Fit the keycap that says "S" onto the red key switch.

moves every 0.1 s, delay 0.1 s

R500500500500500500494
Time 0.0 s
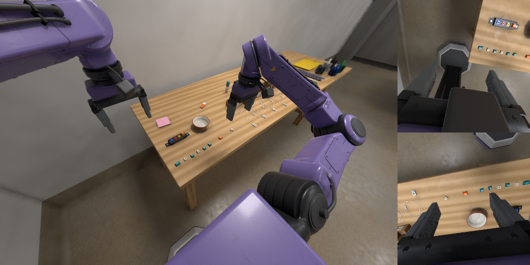C548 R542589355500600500419500441094e605575317 L452570321500600500581500559094e441516238

R500502502500496500500
R500505506499491500493
R501510512498482500500
R502514517497474501494
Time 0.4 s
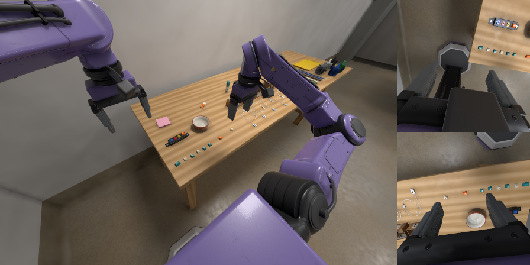C548 R542591356500600499423499436082e605575317 L452570321500600500581500559094e441516238

R503519521496466501500
R503522524496461502494
R504524525496458503500
R504526525496457503494
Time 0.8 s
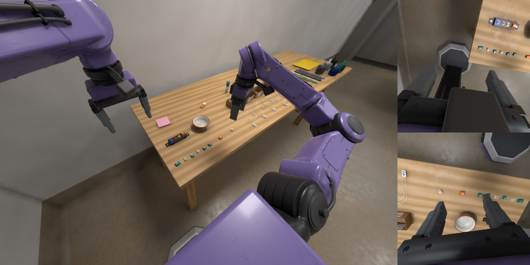C548 R543597363499600494453495412070e604574318 L452570321500600500581500559094e441516238

R505527524496457504500
R505528523497457504494
R506529522497457505500
R506530521497456506494
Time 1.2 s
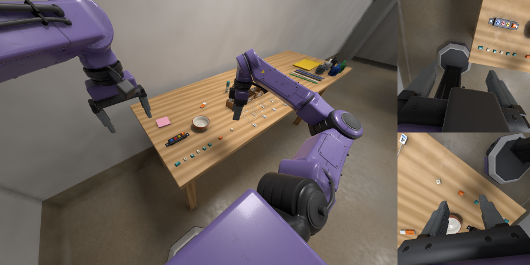C548 R545605370499599489497489401058e603574319 L452570321500600500581500559094e441516238

R506531520497456506500
R507531518496456507494
R507532517497457507500
R507533516497457508494
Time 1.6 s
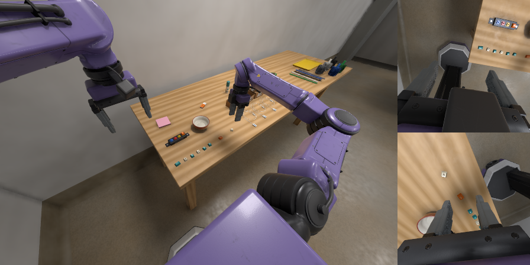C548 R547615376498599484543487411046e601573321 L452570321500600500581500559094e441516238

R507534515497457508500
R507535514497457509494
R507536512497457509500
R507537510497457510500
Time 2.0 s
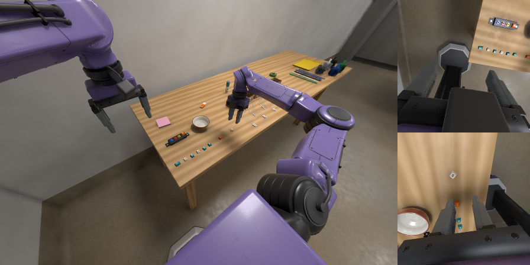C548 R549626381498598480579489439034e599572323 L452570321500600500581500559094e441516238

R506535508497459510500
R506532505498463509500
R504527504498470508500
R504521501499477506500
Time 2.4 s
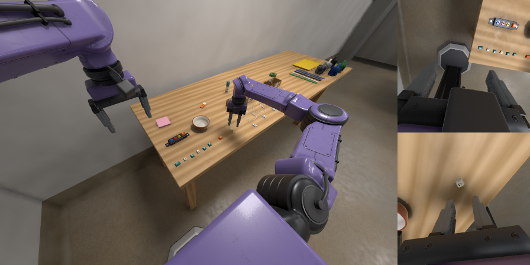C548 R551636383497597475597496476034e596572326 L452570321500600500581500559094e441516238

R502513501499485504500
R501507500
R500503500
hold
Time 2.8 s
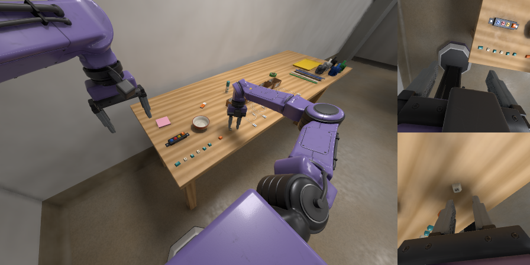C548 R551639383497596474599500489034e596572326 L452570321500600500581500559094e441516238

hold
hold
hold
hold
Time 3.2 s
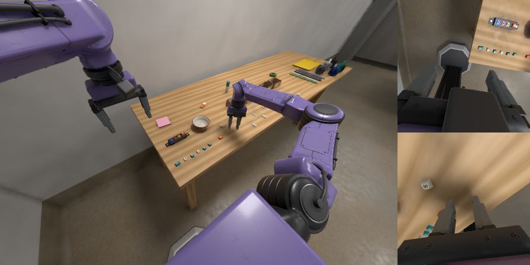C548 R551639383497597474599500489034e596572326 L452570321500600500581500559094e441516238

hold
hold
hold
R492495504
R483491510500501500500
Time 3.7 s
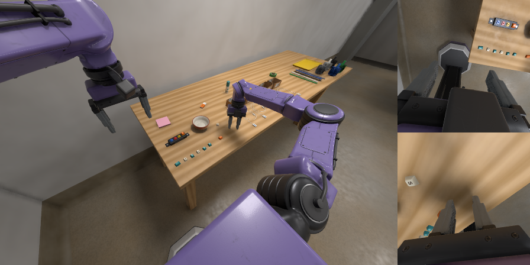C548 R551639383497597474599500489034e595572326 L452570321500600500581500559094e441516238

R469486518501502500500
R458486524501503500500
R453492527501503500500
R454500526500503500500e455497524
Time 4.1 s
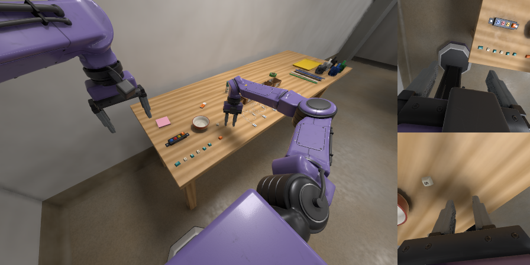C548 R542636388497597474599500487034e586568333 L452570321500600500581500559094e441516238

R464509520
R476514513500502501500
R488512506
hold
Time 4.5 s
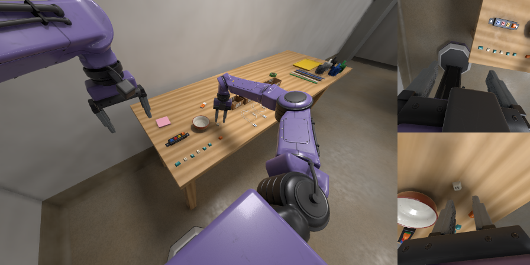C548 R532638394496596474599500485034e576569338 L452570321500600500581500559094e441516238

hold
R500501500
hold
hold
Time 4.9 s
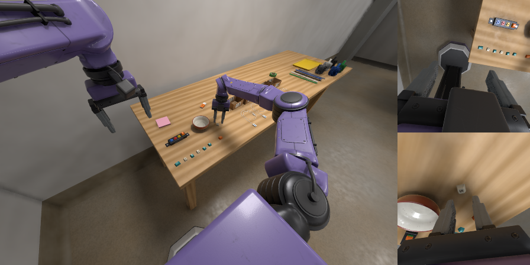C548 R531639395496597474599500484034e576570338 L452569321500600500581500559094e441516238

R499506500
R499511500
R499516500500501499500
R499517500500501499494
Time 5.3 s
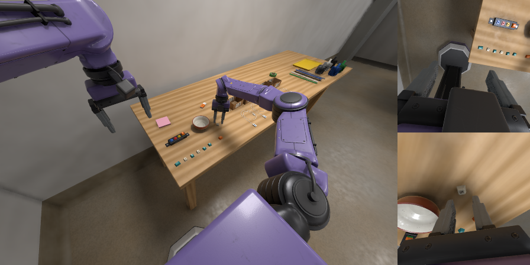C548 R531641395496597475599500484034e575571338 L452570321500600500581500559094e441516238

R499514500
R499511500
R500506500
R500504500
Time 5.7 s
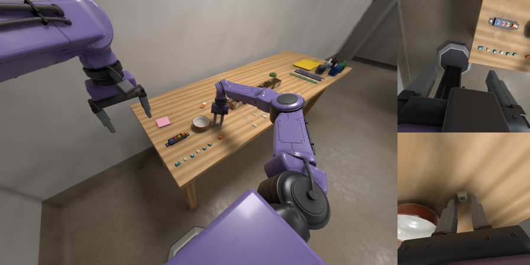C548 R531645395496597474599500483028e574572339 L452570321500600500581500559094e441516238

hold
hold
hold
R500500500500500500482
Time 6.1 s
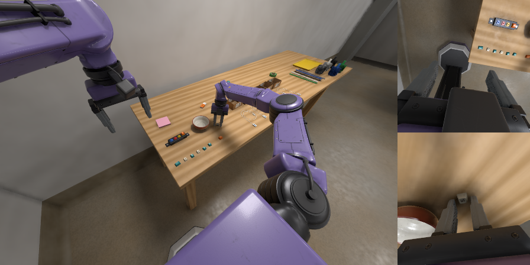C548 R531646395496597474599500483028e574572339 L452570321500600500581500559094e441516238

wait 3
R500499500500500500494
hold
hold
R500500499
R500499499
R500492499
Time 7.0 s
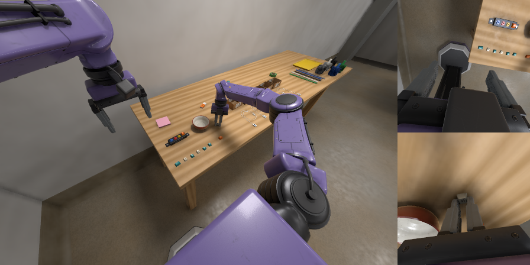C548 R531646395496597474599500483015e574572339 L452570321500600500581500559094e441516238

R499482499500501500500
R496466498500505500500
R491452496500509500500
R482441492500514500500
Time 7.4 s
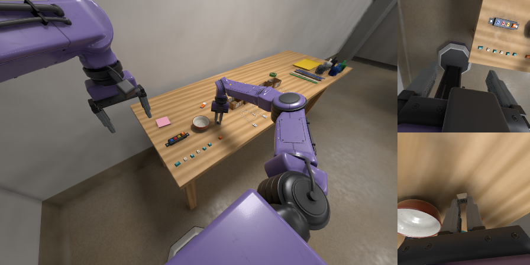C548 R530638394495597475598500480015e576569338 L452570321500600500581500559094e441516238

R472437487500517500500
R460440481500518500500
R450448476500519500500
R441462471500519500500
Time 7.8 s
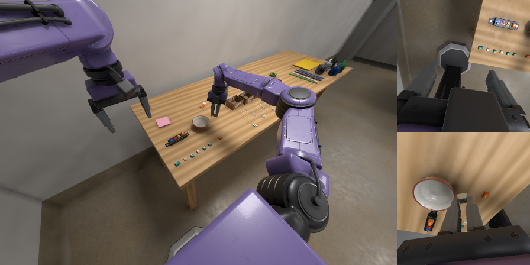C548 R520620390491597477593500462015e577564337 L452570321500600500581500559094e441516238

R434474468499519500500
R431488466499519500500
R429499465499519501500
R430510465500520501500
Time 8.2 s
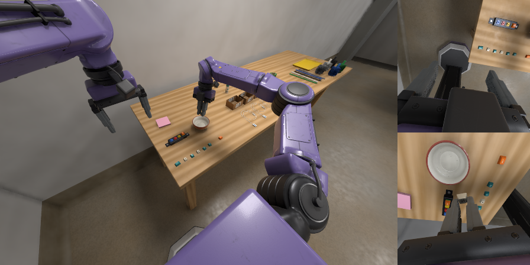C548 R499614380487597479583499445015e572561338 L452570321500600500581500559094e441516238

R430518465500520501500
R433527467500520501500
R436534469500519501500
R445539474500518501500
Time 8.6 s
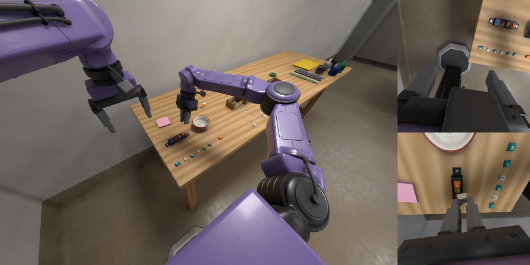C548 R479621370483597482570499428015e563563341 L452569321500600500581500559094e441516238

R456541479500515501500
R470537486500511501500
R483531491
R492521496
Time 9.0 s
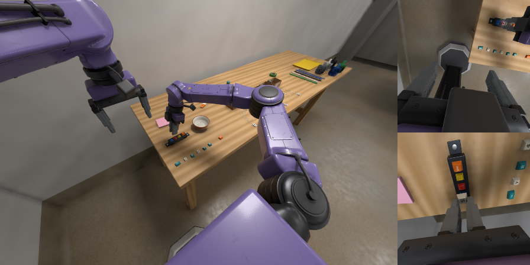C548 R467632364480597485560499420015e556568343 L452570321500600500581500559094e441516238

hold
hold
hold
hold
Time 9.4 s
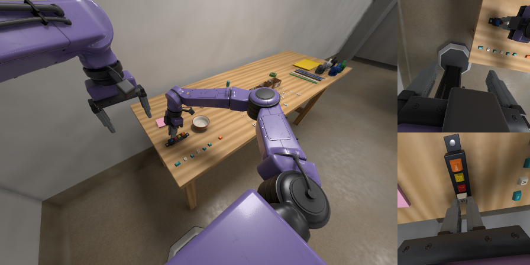C548 R467635364480597485559500419015e555569343 L452570321500600500581500559094e441516238

R501504500500500501500
R502508501
R502510501499501501500
R502510501
R501508501
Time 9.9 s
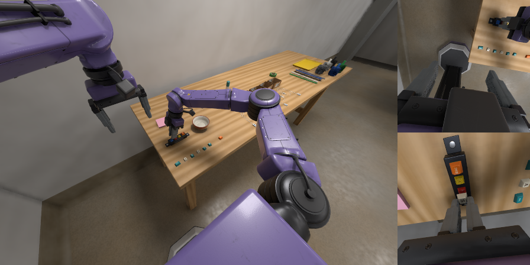C548 R467637364479596484559500419015e556570343 L452570321500600500581500559094e441516238

R501506500
R500505500
R500505500
R500505500
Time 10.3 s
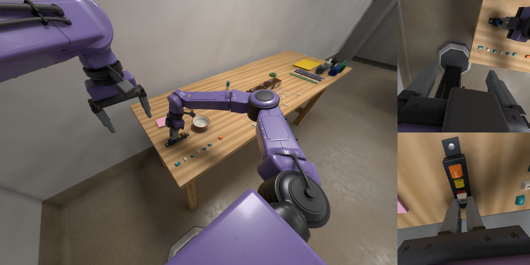C548 R467639364478596484558500419015e556571343 L452570321500600500581500559094e441516238

R500505500
R500505500
R500505500
R500505500
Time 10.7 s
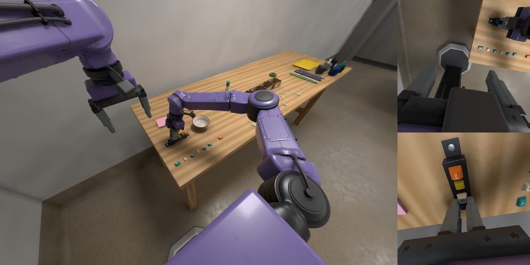C548 R467640365478596484558500419015e556572343 L452569321500600500581500559094e441516238

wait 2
R500503500
R500501500
R500500500
R500499500
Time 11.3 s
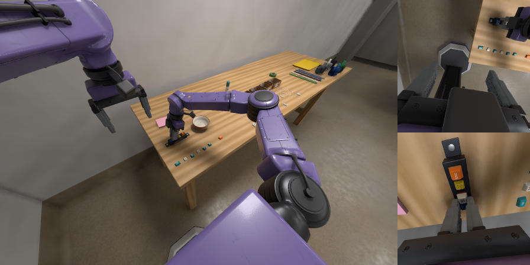C548 R467640365478596484558500419015e556571343 L452570321500600500581500559094e441516238

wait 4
R500498500
hold
hold
R500498500500500500514
R500498500500500500513
hold
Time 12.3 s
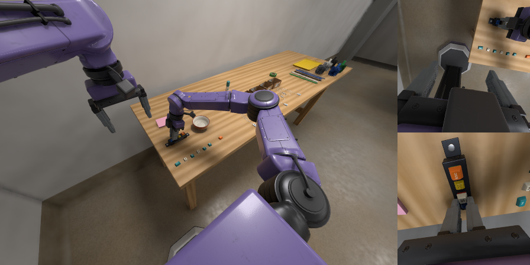C548 R467640364478596484558500419029e556571343 L452570321500600500581500559094e441516238

hold
R500496500
R500489500
R501477500e504494499
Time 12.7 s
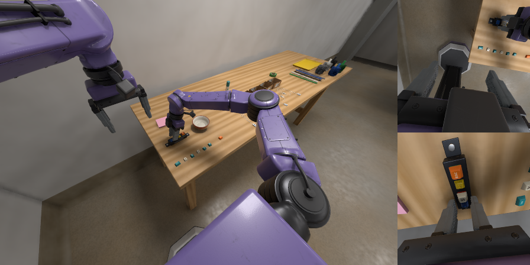C548 R467638364479596484558499419028e556571343 L452570321500600500581500559094e441516238

R503464501
R505454503
R507449505
R507453505
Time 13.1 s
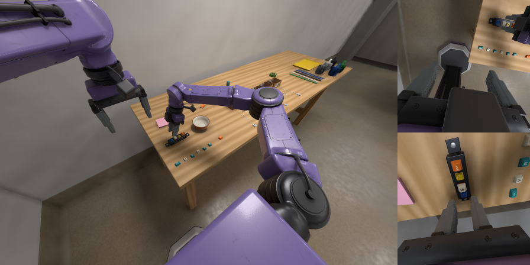C548 R468627365478596484558500419028e558567342 L452570321500600500581500559094e441516238

R506462504
R504474503
hold
R501493501
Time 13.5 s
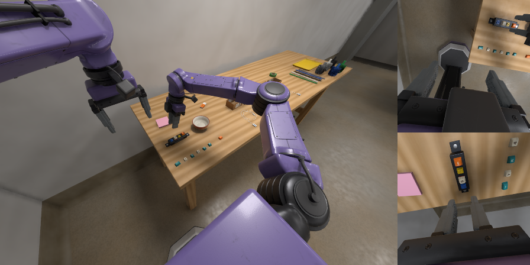C548 R470617367478596484558500419028e559563342 L452570321500600500581500559094e441516238

hold
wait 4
R500501500
hold
hold
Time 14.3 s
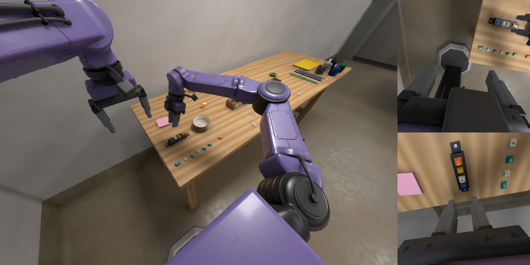C548 R470616367479596484558500419028e559563342 L452570321500600500581500559094e441516238

hold
hold
hold
hold
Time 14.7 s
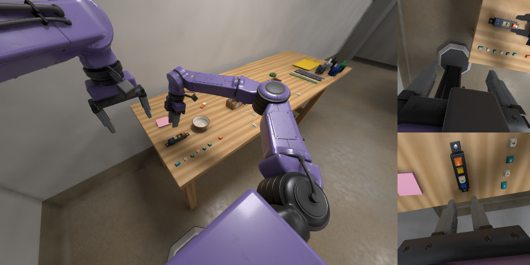C548 R470616367479596484558500419028e559563342 L452570321500600500581500559094e441516238

hold
hold
hold
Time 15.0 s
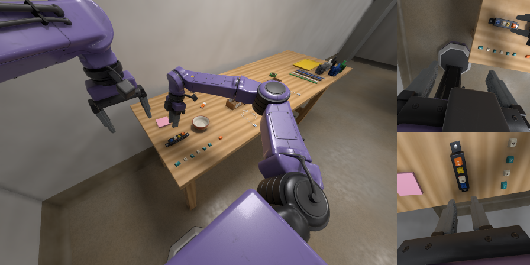C548 R470616367479596484558499419028e559563342 L452570321500600500581500559094e441516238

hold
hold
hold
hold
hold
hold
hold
hold
hold
R500500499
done
